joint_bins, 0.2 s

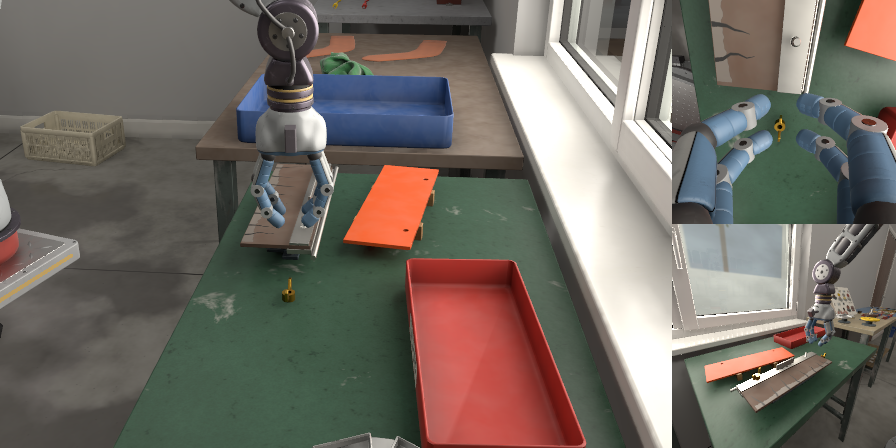R joints 65 23 119 0 38 0, 497 -423 104, 0 0 -100, 41 -91 0, 22, tips 18 -19 147, 18 19 147, -18 19 147, -18 -19 147. Torso joints 350. Base. Camera -380 -846 532, 84 35 -42, 38 -92 0

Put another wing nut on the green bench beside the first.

108 131 122 127 131 135 45 128 128 128 128 128 128 128 128 128 128 128 128 128 128 128 128
